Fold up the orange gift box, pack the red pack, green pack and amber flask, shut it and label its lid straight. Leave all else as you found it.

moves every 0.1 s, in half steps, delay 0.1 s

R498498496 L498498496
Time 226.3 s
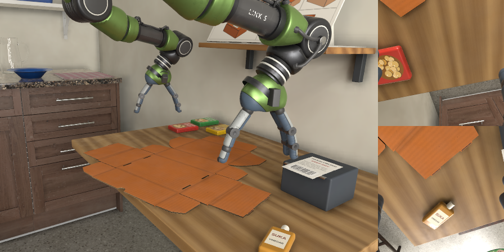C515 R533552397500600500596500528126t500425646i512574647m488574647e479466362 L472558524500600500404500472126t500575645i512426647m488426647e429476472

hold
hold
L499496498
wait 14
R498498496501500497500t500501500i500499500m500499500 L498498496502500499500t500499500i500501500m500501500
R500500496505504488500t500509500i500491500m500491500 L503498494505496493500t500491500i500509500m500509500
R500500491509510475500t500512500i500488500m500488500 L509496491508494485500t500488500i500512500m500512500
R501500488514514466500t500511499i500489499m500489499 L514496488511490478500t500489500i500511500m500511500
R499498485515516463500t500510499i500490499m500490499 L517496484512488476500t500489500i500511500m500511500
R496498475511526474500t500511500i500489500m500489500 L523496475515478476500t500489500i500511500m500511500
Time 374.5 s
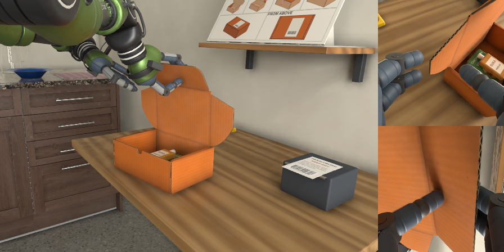C515 R492524449567530568521405522000t500494641i512511645m488512645e457484329 L457532481583556495494500400040t500529645i512472647m488472646e381483423

R508560507541498463500t500500501m500491497
R507558505533498469500m500491496
R504544503521496480500t500503499i500493498m500492498
Ri500489496m500489496
hold
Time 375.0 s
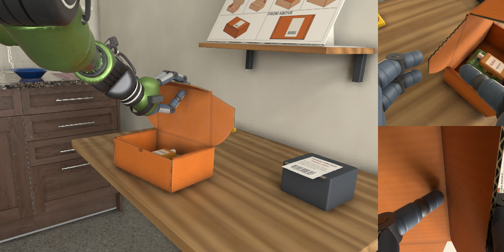C515 R494531451569496572498400497007t500495642i512519647m488519648e457484330 L457532481583556495494500400040t500529645i512472647m488472646e381483423

hold
hold
R500500500500500500500
L500500500
hold
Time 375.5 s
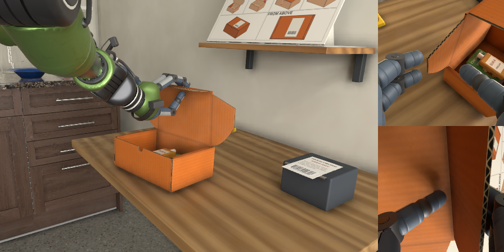C515 R494531451569493573496400495006t500497641i512520648m488520648e457484330 L457532481583556495494500400040t500529645i512472647m488472646e381483423

hold
hold
hold
R497520495496500500500 L500502500
R498528492494500501500
R498530492
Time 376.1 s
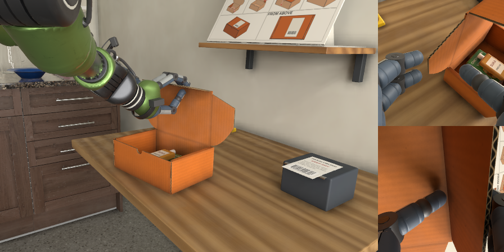C515 R494531451569493572496400494004t500497641i512518647m488519647e457484330 L458533481583556495494500400040t500529645i512472647m488472646e381483423

L500502500
hold
hold
hold
hold
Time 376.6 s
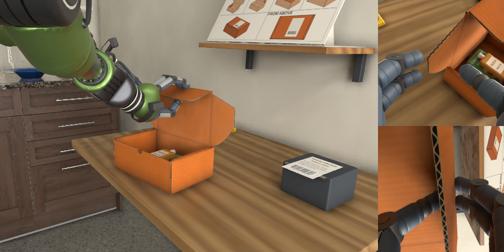C515 R494533451569494573496400495007t500497641i512521648m488521648e457484331 L457533481583556495494500400040t500529645i512472647m488472646e381483423

hold
hold
hold
R498506492492500506500t500498500i500485495m500484495
R494498489488500511500t500490503i500492497m500492497
R491492487482500514500t500480504i500502498m500502498
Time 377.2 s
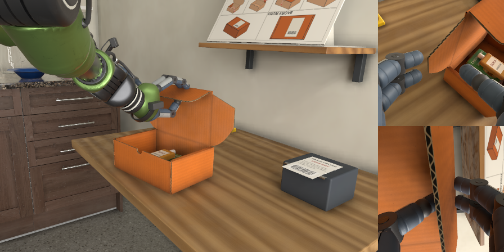C515 R493533450569495573497400497008t500496641i512521648m488521648e457484330 L457533481583556495494500400040t500529645i512472647m488472646e381483423

R490486485482500516500t500477504i500507499m500507499
R490480485478500518500i500507499m500507499
R491472487477500521500
R489468488478500523500
R490468489478500523500i500499500m500500499
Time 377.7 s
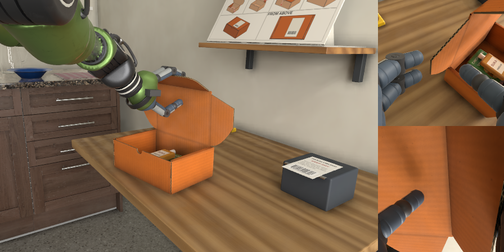C515 R492530448568513572508401510040t500472645i512529647m488529647e457484326 L458533481583556495494500400040t500529645i512472647m488472646e381483423

R492470493478500523500i500499500m500499500
R495472494477500521500
R495472496479498520500
R492472493479498520500
R481466481483500516500
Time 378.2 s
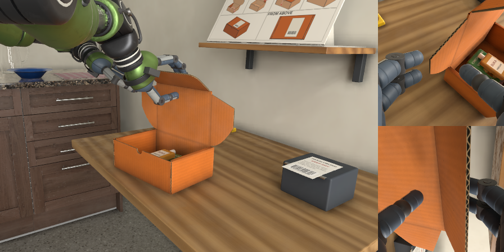C515 R491525447565534569523406525040t500471645i512528647m488528647e457484327 L458533481583556495494500400040t500529645i512472647m488472646e381483423

R471460466487500514500
R466456452491500514500
R474458441496500518500
R498468440501502529500
R525480440506502537500
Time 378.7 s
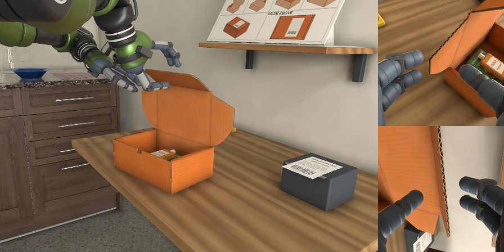C515 R486518440560546566533411532040t500471645i512528647m488528647e457484324 L458533481583556495494500400040t500529645i512472647m488472646e381483423

R546490442510502545500
R555494442513502547500
R557496441514502549500
R557496441515504551500
R557496441513502552500
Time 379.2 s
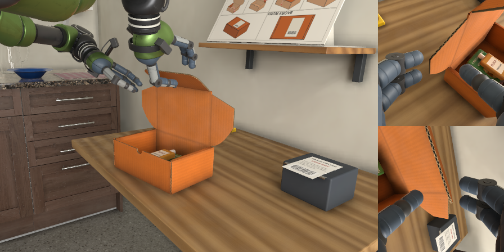C515 R494516429545558568559423526040t500471645i512528647m488528647e450482315 L458533481583556495494500400040t500529645i512472647m488472646e381483423

R558496443513502552500
R558500447513502550500
R556506452513502550500
R557514463513504550500
R556524473513502552500
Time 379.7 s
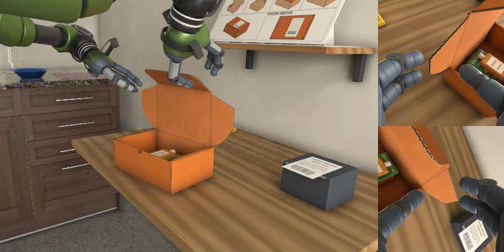C515 R505517419525564573582446520040t500471645i512528647m488528647e443482321 L458533481583556495494500400040t500529645i512472647m488472646e381483423

R554534487513502552500
R554544499513502550500
R553552506513504550500
R551556512513504550500
R550558514513502550500
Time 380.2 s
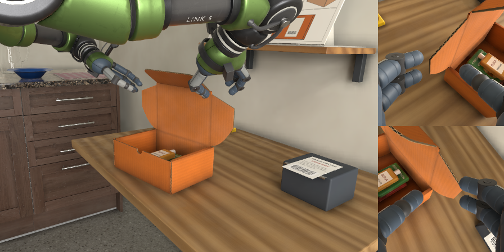C515 R515525418504562578596475515040t500471645i512528647m488528647e453484333 L458533481583556495494500400040t500529645i512472647m488472646e381483423

R548556513512502548500
R537540510510502536500
hold
L499498498
hold
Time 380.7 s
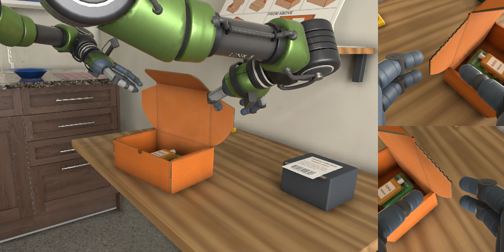C515 R522533420490556583599500513040t500471645i512528647m488528647e468483341 L458533481582556495494500400040t500529645i512472647m488472646e381483423

hold
hold
R496512518493500499500 L517510498500500504500
R494522537488500499500 L537522497501498511500
R492532554483498498500 L552532496501498515500
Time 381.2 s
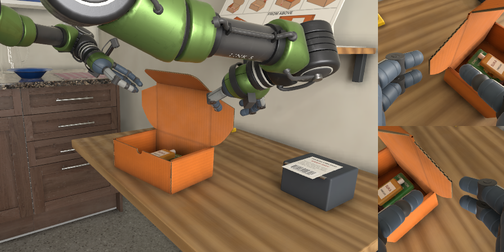C515 R522534421490557582599500512040t500471645i512528647m488528647e469483341 L459534481582557495494500400040t500529645i512472647m488472646e381483423

R493534556483498498500 L555534496500498518500
R494526541486500498500 L538526496500500513500
hold
hold
L500500496
